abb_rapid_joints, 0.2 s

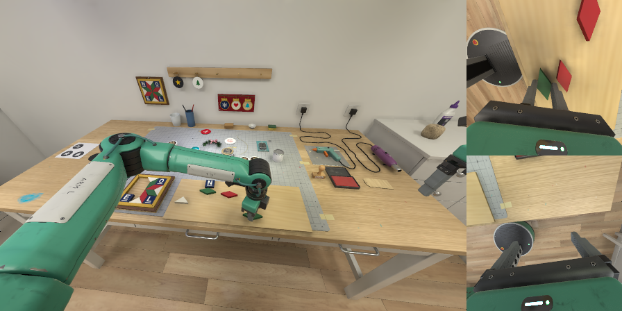R joints 100 90 -75 113 -80 113 -155, 408 -526 262, 0 0 -100, 0 -100 0, 110. L joints 89 11 -100 103 -94 81 -25, 472 -61 35, 0 0 -100, 88 -47 0, 29. Torso joints 623. Base. Camera 141 0 564, 79 3 -61, 3 -100 0
T_ROB_R: MoveAbsJ [100.0,89.9,-75.4,113.2,-80.0,112.7,-154.8], vmax, fine, tool0;
T_ROB_R: g_MoveTo 110.0;
T_ROB_L: MoveAbsJ [88.8,10.8,-99.9,103.3,-93.6,80.5,-24.9], vmax, fine, tool0;
T_ROB_L: g_MoveTo 28.6;
Set_torso [622.5];
Set_base [0.0,0.0,0.0];

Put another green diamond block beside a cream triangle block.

T_ROB_L: MoveAbsJ [90.4,11.9,-98.4,104.4,-91.7,82.0,-24.4], vmax, fine, tool0;
T_ROB_L: g_MoveTo 23.9;
Set_base [-0.1,0.1,0.0];
